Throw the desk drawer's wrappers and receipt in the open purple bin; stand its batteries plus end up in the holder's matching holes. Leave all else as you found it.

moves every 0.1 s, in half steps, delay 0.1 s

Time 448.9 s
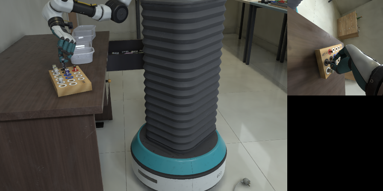C525 R414586523477588459587500450002t517535624i516559625m507545564r490543557l478541552e465548599

R503488501
R503484501
R502484499t500505499i500494498
R502488499t499502499i500496498m499500501l501500501
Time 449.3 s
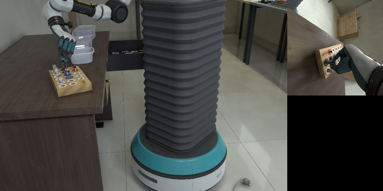C525 R414584523477588459587499450002t518535624i516559625m507545563r489543556l478541551e465548599

Ri500497499m499500502r500499501l501500502
Rt499504499r500499502
Rm500500502
hold
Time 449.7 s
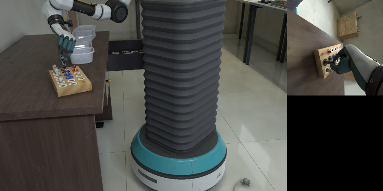C525 R414583523477588459587499450003t518534624i516559625m506544565r490542558l478541553e465548599

hold
R501498497
R499502494i501495499m500500501r500500501l501499501
hold
R501502497
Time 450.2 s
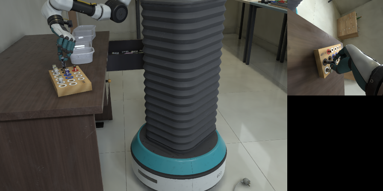C525 R414584522477588459587499450003t518534624i516559626m506544566r490542559l479541553e465548598

R502498499
hold
hold
hold
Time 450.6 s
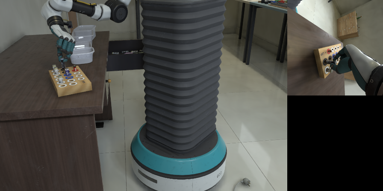C525 R414584522477588459587499450003t518534624i516559626m506544567r490542559l479540554e465548598

hold
R504498500
R506498499
hold
R504498498
R502500499
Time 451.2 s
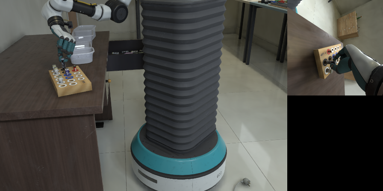C525 R414585522477588459587499450003t518534624i516559626m506544567r490542559l479540554e465548598

R502502499
R503504501
R503506501
hold
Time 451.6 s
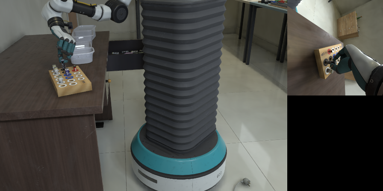C525 R414586522477588459587499450003t518534624i516559626m506544567r490542559l479540554e465548598

hold
hold
R503502501
R503508501
R503514501
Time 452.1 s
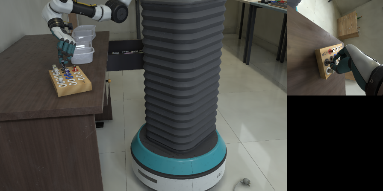C525 R414588522477588459587499450003t518534624i516559626m506544567r490542559l479540554e466548598

R503512501
R503510501
R503504501
hold
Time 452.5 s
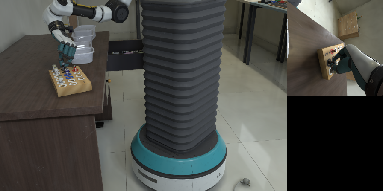C525 R414590522477588459587499450003t518534624i516559626m506544567r490542559l479540554e466548598

hold
hold
Rt500502499i500498499
R502494499t500499500i500499500
R502490499t500498500i500502500
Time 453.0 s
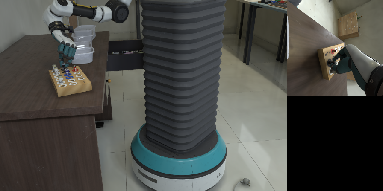C525 R414590522477588459587499450004t518533624i516559626m506544567r490542559l479540554e466548598

R502484499t500497500i500504500
R503476501
R503468501t499499500i499503500m500500502r500499502l500500501
R503464501r500500502l500500503
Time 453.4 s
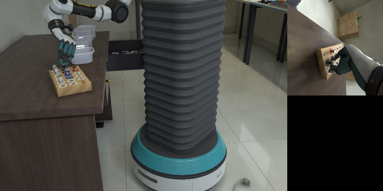C525 R414586522477588459587500450008t517530624i516563626m506544567r490542560l479540554e466548598

R503466501t498500500m500500502r500500502
R502476499m500500502r500500502l500500503
Rt499499500m500500502r500500502
Rm500500502r500500502
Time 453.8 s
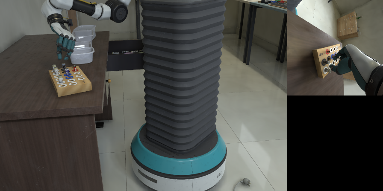C525 R414582522477588459587500450009t516530624i515564626m506544570r490542563l478540558e465548598

Rm500500502r500500502l500500501
Rm500500502
R502494510506504499500t500488501i500512500m500500502r500499501
R503492525518516496500t500481501i500519500m500500502r500499501l501499501
R502488548530532493500t500483500
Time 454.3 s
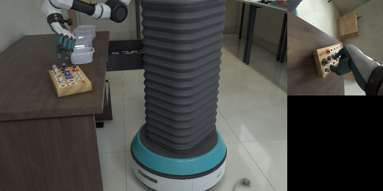C525 R414582524476590464585501447025t515519625i515575626m507544573r490541565l478540559e465548598

R502486567542550492500r500499501
R500482583547566492500
R500480588548576494500
R501480590545584497500
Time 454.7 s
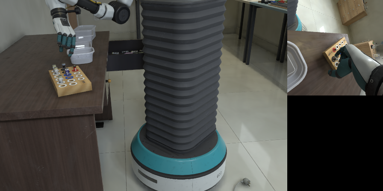C525 R413579543475597507552519417038t515510624i515583626m506544574r490540566l479539560e468551603

R502482591540590502500
R503484591536592506500
R502484593531594510500
R504486592528596514500
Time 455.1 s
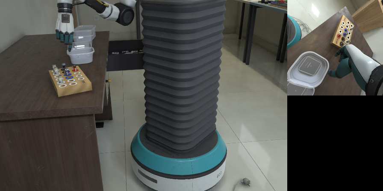C525 R414576560485591538503538408038t515510624i515583626m506544574r490540566l479539560e474554608

R505488594523596518500
R509492597521594523500
R512494600521594528500
R515496601520594530500
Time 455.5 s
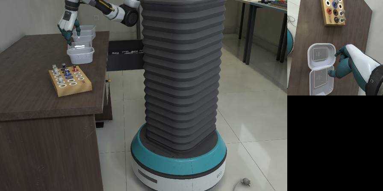C525 R416575579503584554443546432038t515510624i515583626m506544574r490540566l479539560e480557616

R516498600518592536500
R518500604519588542500
R522502607521584546500
R526502611521578552500
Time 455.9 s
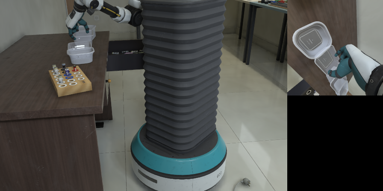C525 R419575599516580558406530483038t515510624i515583626m506544574r490540566l479539560e487558625

R530504611523574556500
R534506614525566561500
R538510614529558564500
R544514616531548565500
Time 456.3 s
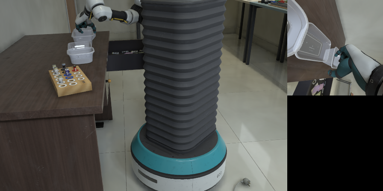C525 R425576622512577563405490529038t515510624i515583626m506544574r490540566l479539560e498557639

R547518619532536562500
R551524624532524560500
R554532625531510554500
R557540626528498547500
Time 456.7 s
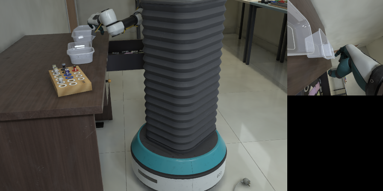C525 R434581646495564577424448539039t515510624i515583626m506544574r490540566l479539560e511551656

R557546626525486537500
R555552627519478527500
R554556629514472516500
R553556628507468506500
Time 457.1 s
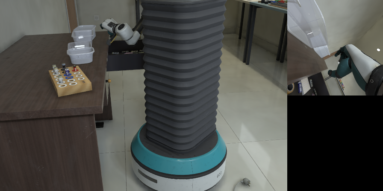C525 R445592675471549582432429518039t515510624i515583626m506544574r490540566l479539560e521538671

R551558628502466495500
R546558626498464486500
R543560625496462476500
R535562622494462463500
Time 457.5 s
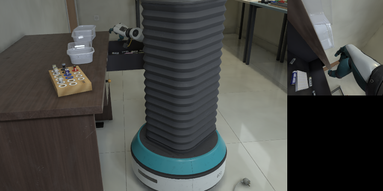C525 R454604700457553573422437500039t515510624i515583626m506544574r490540566l479539560e525524682

R526568617496462451500
R515568612496464443500
R506564600498470437500
R502554591501476438500
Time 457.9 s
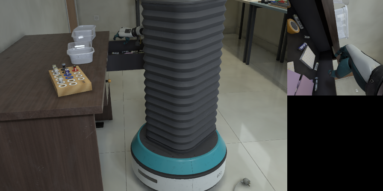C525 R457617719463568563408465483039t515510624i515583626m506544574r490540566l479539560e517516688

R502542572501484445500
R502528554504492454500
R501518537502496466500
R501508522502498479500
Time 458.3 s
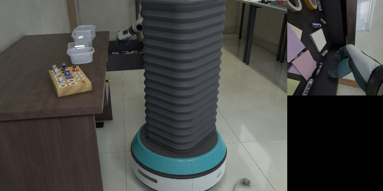C525 R457625732482576562403497475039t515510624i515583626m506544574r490540566l479539560e509514690

hold
R499496498501500497500
hold
hold
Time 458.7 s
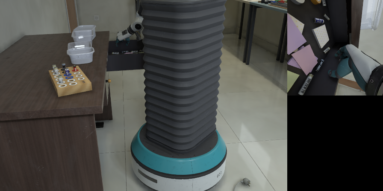C525 R458625733483576562403500475039t515510624i515583626m506544574r490540566l479539560e507514690

R500496496
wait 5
R499494494
R497494493
hold
hold
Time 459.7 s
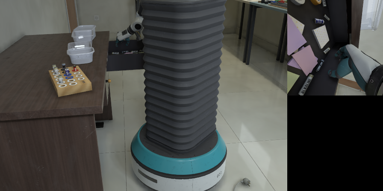C525 R457625732483576562403500475039t515510624i515583626m506544574r490540566l479539560e507513690

hold
R513516501499506498500
R526536504499510498500
R528544503
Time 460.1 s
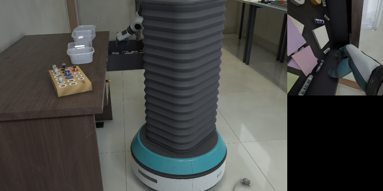C525 R459629733486577562402500478039t515510624i515583626m506544574r490540566l479539560e508517688

R519536503
R509526500
R505522498
R503516497
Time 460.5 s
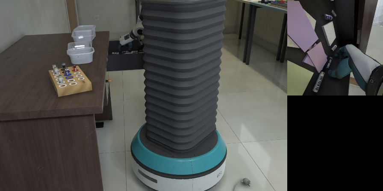C525 R462636734487577562402500479039t515510624i515583626m506544574r490540566l479539560e508525683

R503512497
R501504497
hold
hold
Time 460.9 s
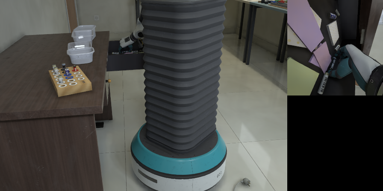C525 R462638734487577563402500479039t515510624i515584626m506544574r490540566l479539560e507528681

hold
hold
Ri500501500
R499494498
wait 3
Rt500505500i500496500
Rt499505500
Ri500495500
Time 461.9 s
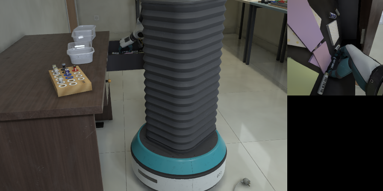C525 R462638734487577563402500479036t515512624i515581626m506544574r490540566l479539560e507528681

Rt500504500i500495500
Rt500504500i500495500
Ri500495500
Rt500502500i500497500
Rt500507499i501494499m500499499r500500498l500500499
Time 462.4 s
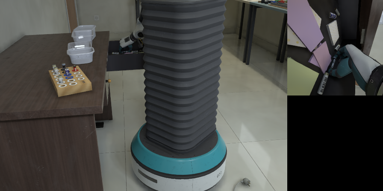C525 R462638734487577563402500479032t515514625i515576626m506544574r490540566l479539560e506528681

Rt500511499i501490498m500500497r500500497l501500497
Rt500512498i501489498r500500497
R500494496t500513498i501488498m500500497r500500497l501501497
Rm500500497r500500497
Rm500500497r500500497l500500498
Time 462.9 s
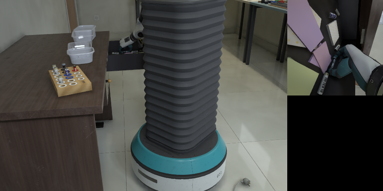C525 R462638734487577563402500479030t515515624i515575625m507544569r490540562l479540556e507528681

Rm500500497r500500497l500500498
hold
Rt501512499m500500497r500501497l500501498
hold
